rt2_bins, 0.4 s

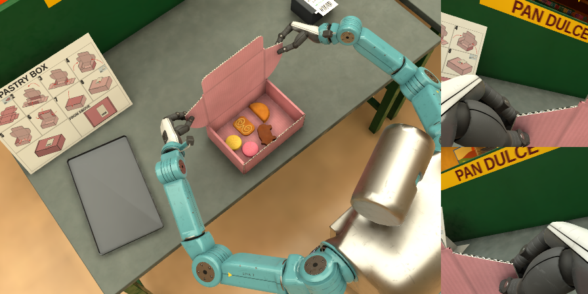R 697 -187 206, 16 85 -50, 98 -19 0, 0, tips 15 40 124, 20 52 125, 5 53 125. L 702 182 206, 14 -85 -50, -99 -17 0, 0, tips 15 -41 124, 21 -53 125, 5 -54 125. Base. Camera 66 491 1527, 34 -22 -91, -65 -76 -6

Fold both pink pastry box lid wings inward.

0 108 135 127 128 129 71 255 128 128 128 128 128 128 128 128 128 108 122 127 128 129 185 255 128 128 128 128 128 128 128 128 128 128 128 128
